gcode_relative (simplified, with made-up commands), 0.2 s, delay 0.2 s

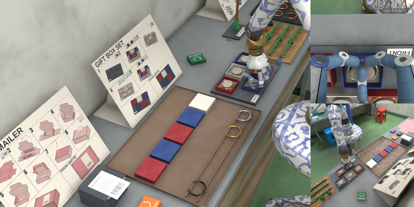R 383 -255 33, -17 -1 -98, 51 86 -10, 12, tips 0 -14 132, 12 6 132, -12 7 132. Base. Camera -44 1222 1172, 42 -65 -63, -86 -50 -6

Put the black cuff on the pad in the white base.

G91 G1 X-0.4 Y12.1 Z10.9 A0.0 B0.0 C0.0 S13.3
M100 (index) -0.1 1.0 1.0
